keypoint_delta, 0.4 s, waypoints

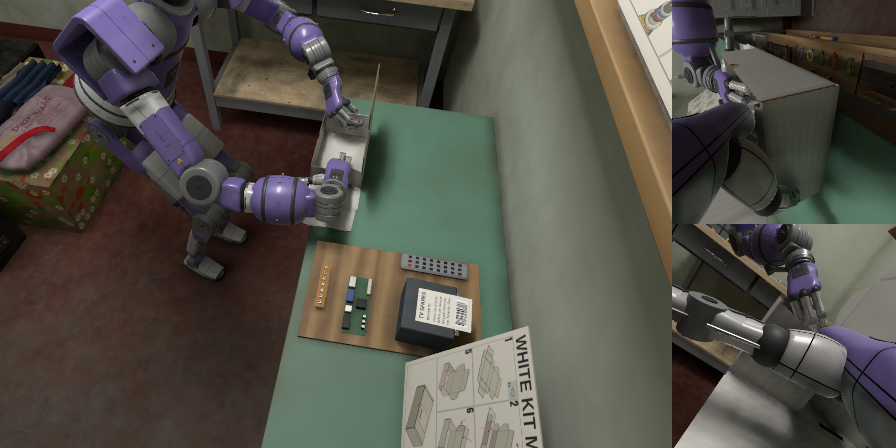R 47 928 815, 10 88 46, 16 -47 87, 89, tips 122 2 32, 21 104 125, 5 107 125, -12 107 121. L 106 864 993, 82 56 -13, 27 -17 95, 17, tips 15 -31 124, 21 -64 126, 4 -62 125, -12 -63 122. Base. Camera 1674, 4 81 58, 100 -5 0

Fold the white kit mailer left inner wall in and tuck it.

R501509502497493509494510484t500499499i500494502m500497501r500500500 L501513501498502490504498511t500494500i500502500m500507500r500510500 B500500500
